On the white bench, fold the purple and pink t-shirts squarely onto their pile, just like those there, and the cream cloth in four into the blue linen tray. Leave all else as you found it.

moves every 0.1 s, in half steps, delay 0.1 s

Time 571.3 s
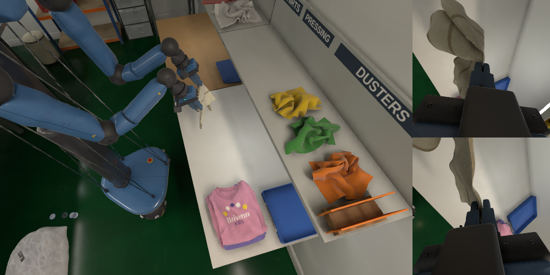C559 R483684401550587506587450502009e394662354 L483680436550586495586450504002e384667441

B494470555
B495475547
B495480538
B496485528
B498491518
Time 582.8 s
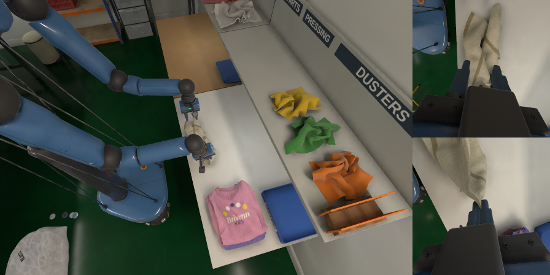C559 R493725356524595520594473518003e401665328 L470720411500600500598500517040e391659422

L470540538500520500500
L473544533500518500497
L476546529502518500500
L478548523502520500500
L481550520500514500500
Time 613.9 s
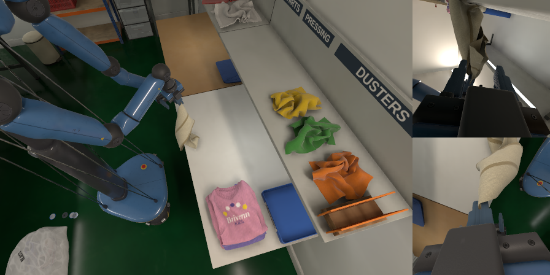C559 R458696419519597514428524435003e398662351 L440728443567496426574500567050e371664452

Re501514502 Le478526474
Re503514503 Le479526476
Re503516503 Le481526477
Re503516505 Le481526479
Re505516505 Le483526479
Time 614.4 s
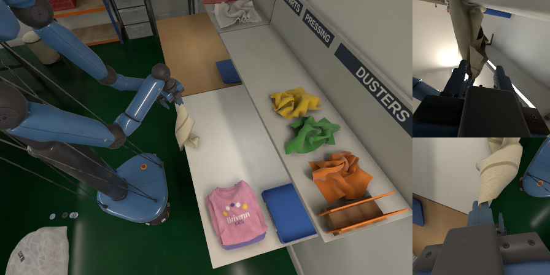C559 R458696419519597514428524435003e399666352 L440728443567496426574500567050e365671445

Re505516505 Le484526482
Re503516505 Le485524484
Re503516505 Le487522484
Re503514505 Le489522487
Re503514505 Le491520487
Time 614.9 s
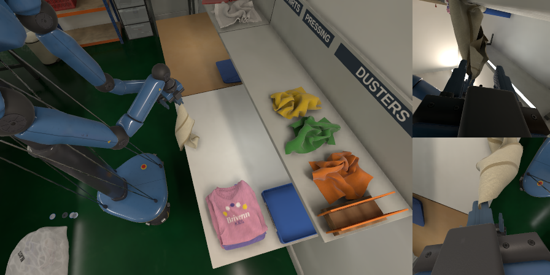C559 R458696419519597514428524435003e400671353 L440728443567496426574500567050e361678440

Le492518490
hold
Re501508502 Le494512492
hold
hold
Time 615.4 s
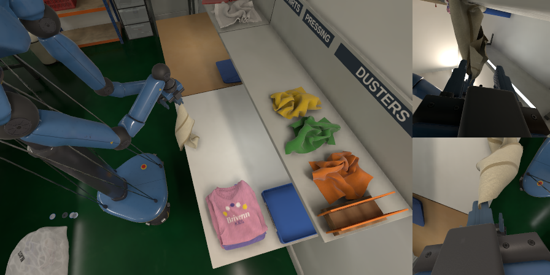C559 R458696419519597514428524435003e401674354 L440728443567496426574500567050e358683438

Re502506500 Le499506498
hold
hold
hold
hold
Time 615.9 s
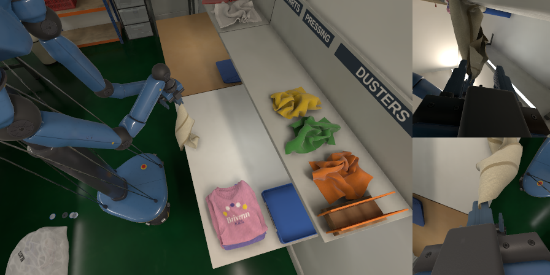C559 R458696419519597514428524435003e402675355 L440727443567496426574500567050e358684437

hold
hold
L508496500500506500500
L519492499500514500500
L530486495501520502500
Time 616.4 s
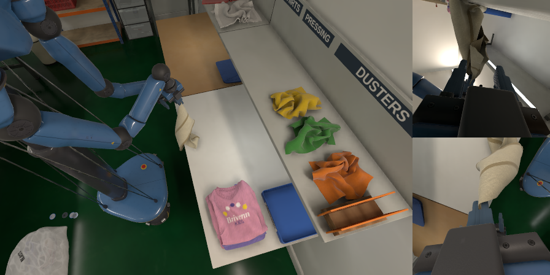C559 R458696419519597514428524435003e401675355 L441727443566496425575500566050e359684438

L535484490501526502500
L535486484502528500500
L532488479502528500500
L528490472503524503500
L525490467503518503500
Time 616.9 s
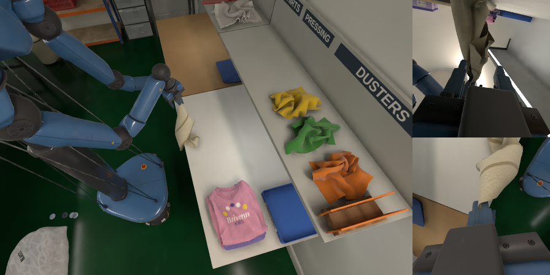C559 R458696419519597514428524435003e401675355 L450724439546498411589500546050e373679448

L520492462502514500500
L518496461502512500500
L515498463
L513500466
L509500473
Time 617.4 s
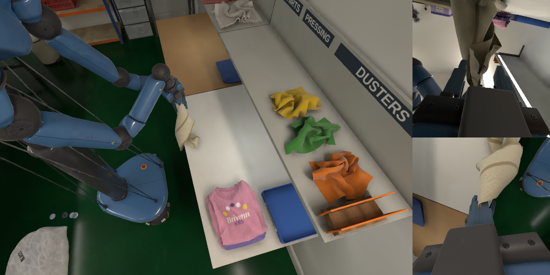C559 R458696419519597514428524435003e402675355 L455722429534500406594500534050e380677448

L507498481
hold
L500500498
R500500500 L500500500
hold
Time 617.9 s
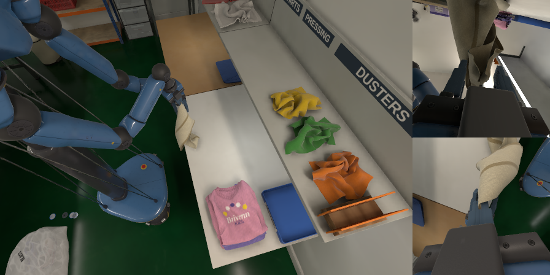C559 R458696419519597514428524435003e402675355 L457722424534500406594500534050e380678445

hold
hold
L498500500500500500490
hold
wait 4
L500498500500500500488
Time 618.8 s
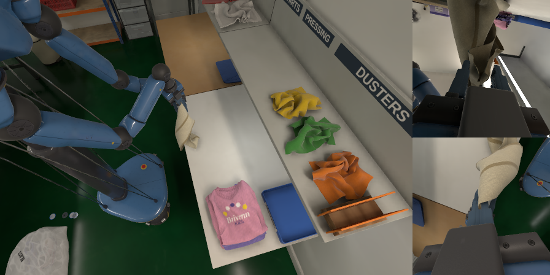C559 R458696419519597514428524435003e402675355 L457722424534500406594500534040e379678445

hold
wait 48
L500500500500500500490
hold
hold
hold
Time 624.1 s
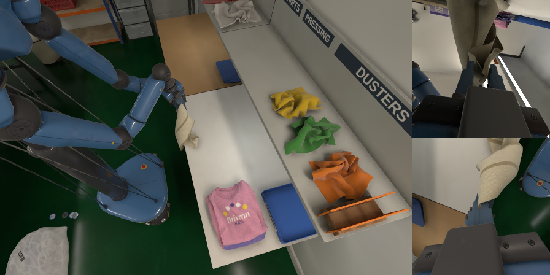C559 R458696419519597514428524435003e402675355 L457722425534500406594500534020e379678445

L500500500500500500497
hold
hold
hold
L500498500500500500492
L500498500500500500492
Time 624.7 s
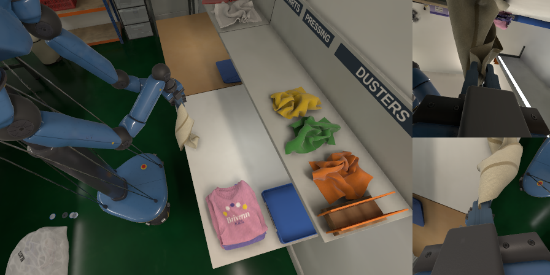C559 R458696419519597514428524435003e402675355 L457722425534500406594500534008e380678445

L498500500500500500503
hold
L500500500500500500495
hold
hold
hold
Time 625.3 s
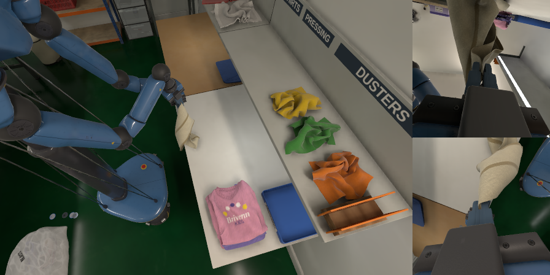C559 R458696419519597514428524435003e402675355 L457722425534500406594500534008e380678445

hold
hold
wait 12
R500492500e499494498 L500492500e500494500
R500478500e499480498 L500478500e500480500
R500464500e500466500 L499462498e498466500
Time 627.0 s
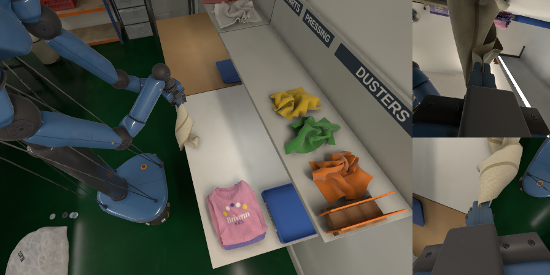C559 R458696419519597514428524435003e402674355 L457722425534500406594500534005e380677445

R498452500e500458500 L499452498e495460497
R498446500e501456502 L498448500e493462496
R500454500e500458500 L498454500e498460500
R500460500e499460498 L500460500e502458500
R500468500e497462495 L500466500e507456504
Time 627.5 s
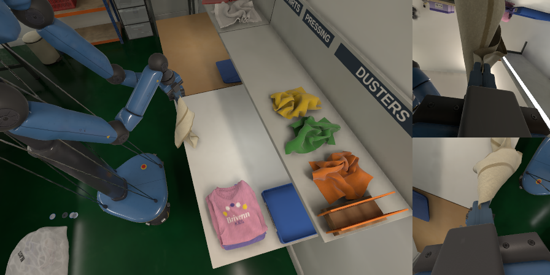C559 R458683419519597514428524435003e402663355 L457709424534500406594500534005e378667444

R500480500e497472495 L500480500e509464506
Le507484504
hold
hold
R500498500
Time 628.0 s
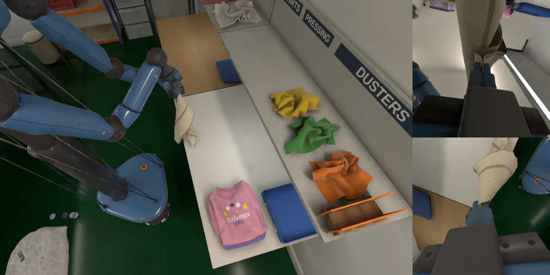C559 R458679419519597514428524435003e401657355 L457705424534500406594500534005e380660445

hold
hold
hold
hold
hold
